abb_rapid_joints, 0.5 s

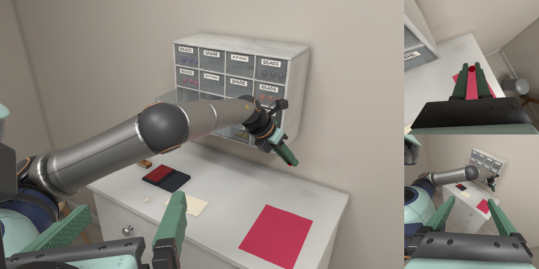R joints 91 50 -16 122 -56 78 7, 259 -99 497, 21 92 -34, 97 -17 15, 80. L joints 120 -16 126 75 85 46 -34, 658 368 205, 62 8 -78, 38 -90 21, 16. Torso joints 434. Camera 287 -332 696, 15 87 -47, 98 -18 -1
T_ROB_R: MoveAbsJ [90.5,50.4,-16.4,121.5,-55.9,78.3,7.0], vmax, fine, tool0;
T_ROB_R: g_MoveTo 80.0;
T_ROB_L: MoveAbsJ [120.2,-15.9,126.4,74.7,85.0,46.4,-33.7], vmax, fine, tool0;
T_ROB_L: g_MoveTo 16.0;
Set_torso [433.8];

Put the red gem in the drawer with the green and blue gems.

T_ROB_L: MoveAbsJ [133.4,-16.3,120.1,83.1,80.9,56.2,-35.1], vmax, fine, tool0;
T_ROB_L: g_MoveTo 14.8;
